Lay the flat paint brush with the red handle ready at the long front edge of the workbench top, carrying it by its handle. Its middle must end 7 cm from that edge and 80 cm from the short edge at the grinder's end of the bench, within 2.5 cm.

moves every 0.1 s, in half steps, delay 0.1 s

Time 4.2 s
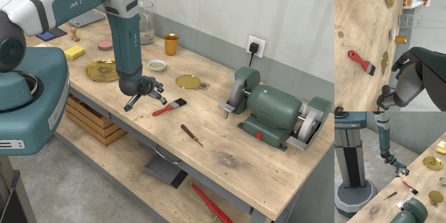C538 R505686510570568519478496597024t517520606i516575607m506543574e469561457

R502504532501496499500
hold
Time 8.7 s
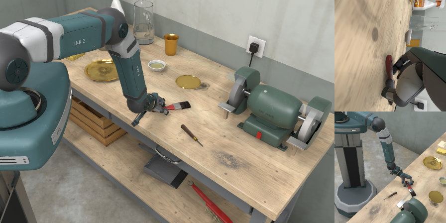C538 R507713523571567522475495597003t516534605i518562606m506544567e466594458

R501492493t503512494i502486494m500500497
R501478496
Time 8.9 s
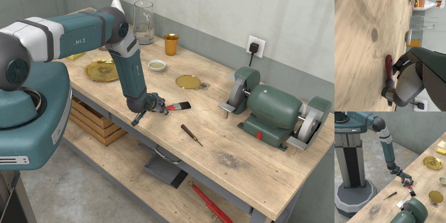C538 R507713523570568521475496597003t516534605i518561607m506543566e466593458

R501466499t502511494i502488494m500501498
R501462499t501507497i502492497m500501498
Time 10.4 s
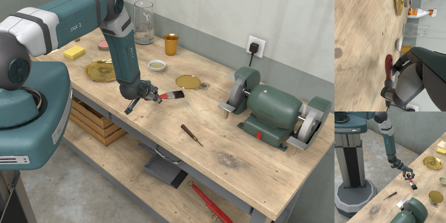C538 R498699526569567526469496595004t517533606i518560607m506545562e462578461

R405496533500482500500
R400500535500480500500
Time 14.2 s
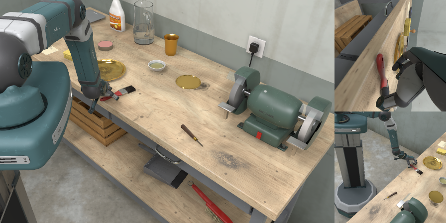C538 R449707543557567547440495580029t517516607i516577608m506543574e435588468

R497430472
R496432463
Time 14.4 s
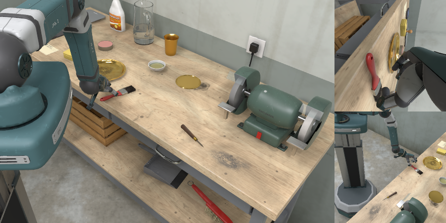C538 R449700541557567547440495580029t516516607i516577608m506543574e435581468

R496442458
R496456460
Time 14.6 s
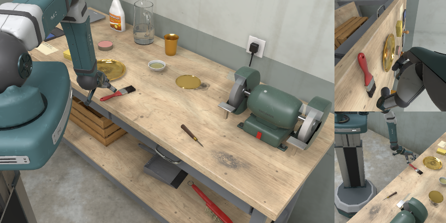C538 R448694537557567547440495580029t516516607i516577608m506543574e435573468

R498468468
R498482482
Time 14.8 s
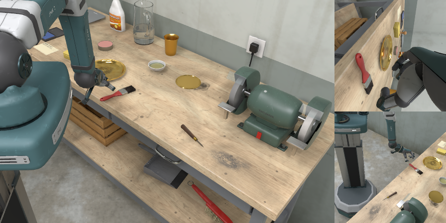C538 R448689533557567547440495580029t516516607i516577608m506543574e435567468

R501494493
hold
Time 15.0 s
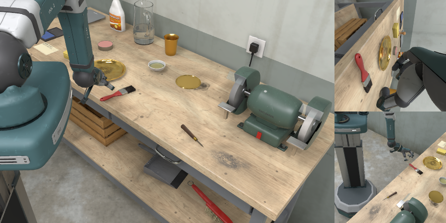C538 R447688531557567547440495580029t516516607i516577608m506543574e435564467

hold
hold
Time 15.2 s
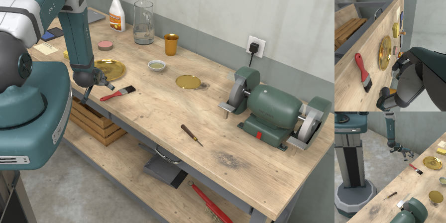C538 R448688531557567547440495580029t516516607i516577608m506543574e435564467

hold
hold
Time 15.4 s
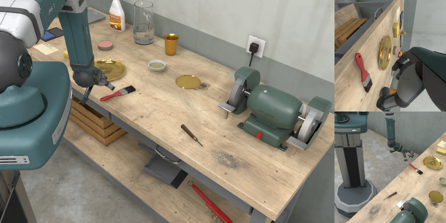C538 R448688531557567547440495580029t516516607i516577608m506543574e435564467

hold
hold
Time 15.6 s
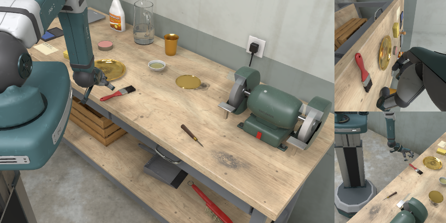C538 R448688531557567547440495580029t516516607i516577608m506543574e435564467

hold
hold
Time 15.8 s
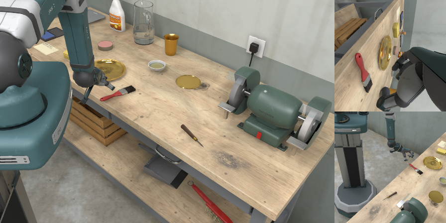C538 R448688531557567547440495580029t516516607i516577608m506543574e435564467

done
